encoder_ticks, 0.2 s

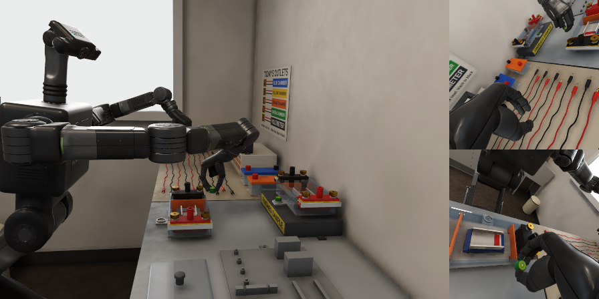R joints 96 3 -89 46 126 -99 -103, 513 15 100, 1 1 -100, -85 52 0, 14, tips 15 32 124, 24 61 125, 6 61 125, -10 42 56, -22 42 51. L joints 133 94 -107 109 103 -73 -14, 409 427 193, 0 0 -100, -86 50 0, 16, tips 15 -31 125, 24 -62 126, 6 -62 125, -10 -41 66, -21 -39 59. Torso joints 220. Base. Camera 405 -1056 442, 13 97 -19, 99 -13 3
3144,2083,1030,2568,3477,920,877,14,15,32,124,24,61,125,6,61,125,-10,42,56,-22,42,51,3558,3113,832,3289,3216,1219,1893,16,15,-31,125,24,-62,126,6,-62,125,-10,-41,66,-21,-39,59,220,0,0,2048

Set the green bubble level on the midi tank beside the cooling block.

3144,2077,1031,2595,3461,865,808,0,17,45,119,22,54,123,6,54,122,-10,42,56,-21,41,51,3558,3113,833,3289,3216,1218,1893,16,15,-32,125,24,-61,126,6,-62,125,-10,-41,66,-21,-39,59,220,0,0,2048
